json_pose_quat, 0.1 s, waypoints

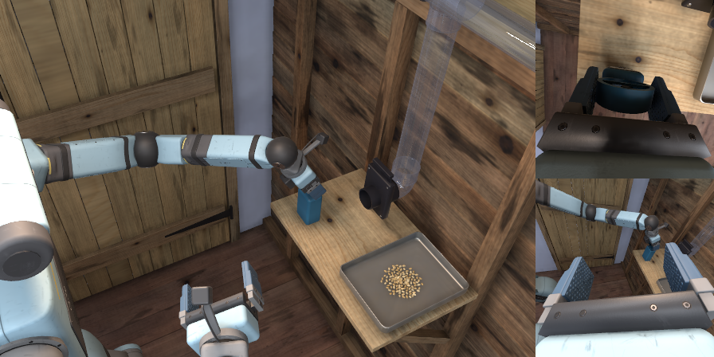R 367 -254 425, 35 93 -10, 87 -28 40, 94. L 771 113 132, 53 -1 -85, -1 -100 0, 64. Camera 214 -709 1140, 33 63 -71, 89 -46 0
{"right": {"position": [0.367, -0.254, 0.425], "rotation": [0.263, -0.508, -0.538, -0.619], "gripper": 0.094}, "left": {"position": [0.771, 0.113, 0.132], "rotation": [0.003, 0.962, -0.003, 0.274], "gripper": 0.064}}

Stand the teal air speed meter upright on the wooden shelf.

{"left": {"position": [0.769, 0.112, 0.142], "rotation": [0.004, 0.962, -0.003, 0.274], "gripper": 0.054}}
